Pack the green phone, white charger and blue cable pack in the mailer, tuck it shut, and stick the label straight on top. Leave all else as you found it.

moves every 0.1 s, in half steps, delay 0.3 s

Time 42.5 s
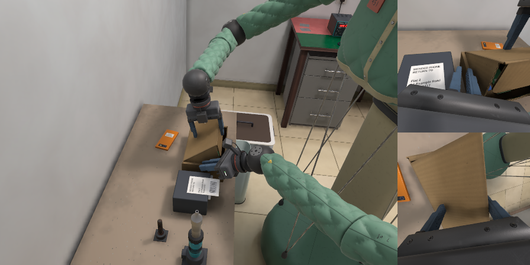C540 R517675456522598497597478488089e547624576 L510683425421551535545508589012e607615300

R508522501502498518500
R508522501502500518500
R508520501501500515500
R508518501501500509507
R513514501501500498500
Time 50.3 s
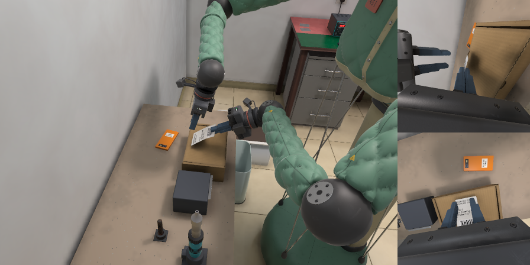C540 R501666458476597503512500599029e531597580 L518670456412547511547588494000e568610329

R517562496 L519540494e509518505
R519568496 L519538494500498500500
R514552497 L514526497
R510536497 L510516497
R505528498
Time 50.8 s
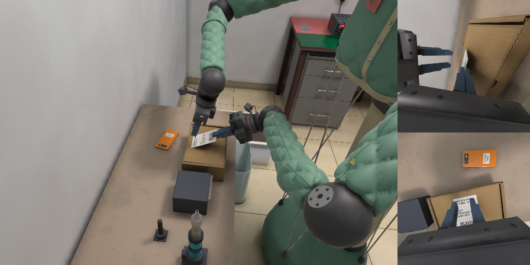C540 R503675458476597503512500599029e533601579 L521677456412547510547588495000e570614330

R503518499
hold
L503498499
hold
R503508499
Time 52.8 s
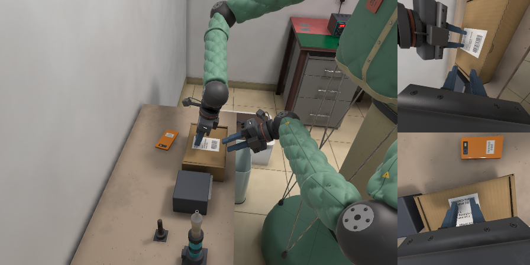C540 R507683457476597503512500599029e535606578 L530672437417555509554584493040e579604313

R502510501 L497480441498500478500
R502502501 L496486464499500487500
R504492501 L499494485498498493500
R513484501
R529484498 L501498503
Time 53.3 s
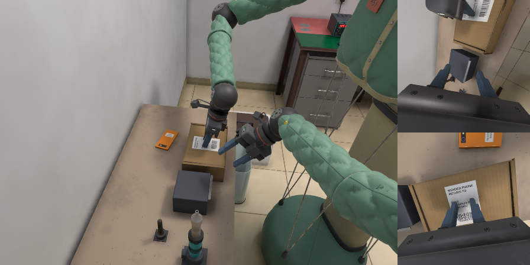C540 R513685456476597503512500599029e536608578 L529665415434575508574566491060e587582295

R540492496
R537502497
R527508497
R513516501
R504516501
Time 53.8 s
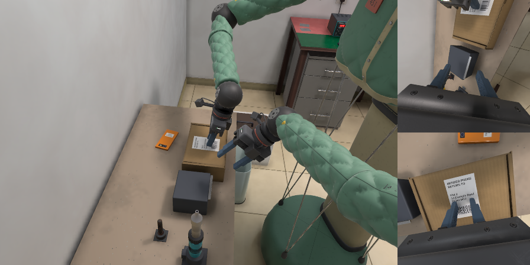C540 R518683456476597503512500599029e537608578 L528665413437577507577564491060e588580294

hold
L501498503
hold
hold
hold
hold
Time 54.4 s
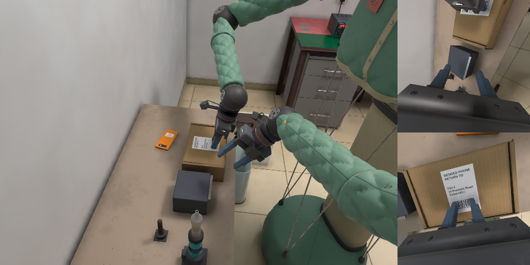C540 R521685455476597503512500599029e537610578 L528665413436577507576564491060e588580294

hold
L503498499
hold
L502498501
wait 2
R501486503500500500540e491490496
R502462505500500500540
R506434524500500504533
R511420549501500509500
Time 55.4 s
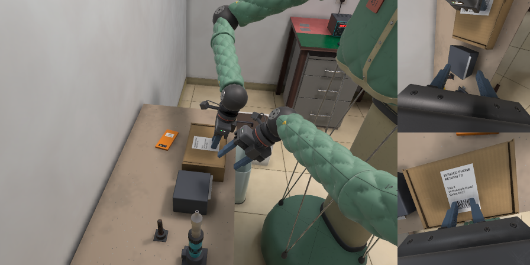C540 R521685455476597503512500599029e537610578 L528665413436577507576564491060e588580294

R518428575501500513500
R522440594502500516500
R524448601502500516500
R522450598502500516500
R518460577501500513500
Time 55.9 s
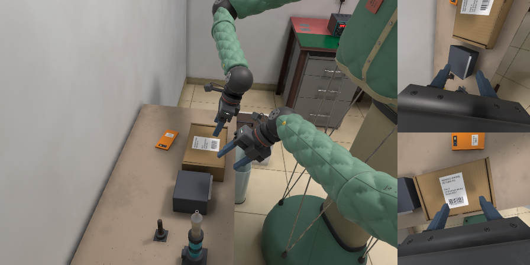C540 R523670465471596503512500599070e538601588 L528665412436577507576564491060e588580293

R513472550501500509500
R508486524
hold
R501498498
hold
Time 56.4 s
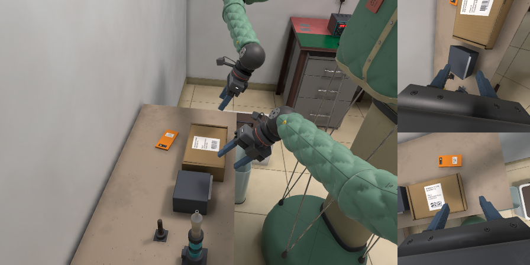C540 R528659486459591504512501599070e549591608 L528664413436577507576564491060e588580293

hold
hold
hold
hold
hold
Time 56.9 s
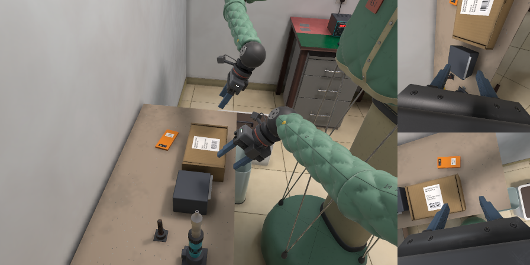C540 R528658487458591505512500599070e550591609 L528665413436577507576564491060e588580294

hold
hold
hold
hold
hold
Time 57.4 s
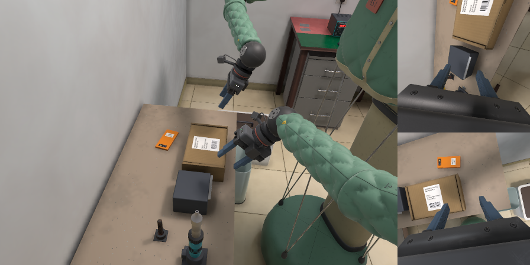C540 R528658487458591505512500599070e550591609 L528665413436577507576564491060e588580293

done
